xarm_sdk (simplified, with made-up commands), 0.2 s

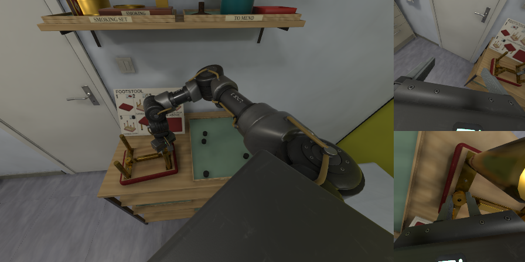R 523 -198 898, 1 -1 -100, -11 99 -1, 30. L 472 393 1265, 79 -17 -59, -27 -96 -9, 110. Base. Head -41 46. Camera 111 -52 1484, 52 -45 -72, -66 -76 0
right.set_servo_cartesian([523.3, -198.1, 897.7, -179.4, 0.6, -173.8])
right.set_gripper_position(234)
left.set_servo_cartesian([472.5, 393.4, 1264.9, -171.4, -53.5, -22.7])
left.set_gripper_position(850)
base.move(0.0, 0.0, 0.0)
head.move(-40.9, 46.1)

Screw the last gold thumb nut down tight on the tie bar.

right.set_servo_cartesian([523.4, -198.0, 897.7, -179.5, 0.6, -176.1])
right.set_gripper_position(173)
left.set_servo_cartesian([472.8, 393.1, 1265.7, -171.3, -53.5, -22.7])
base.move(-0.1, 0.0, 0.0)
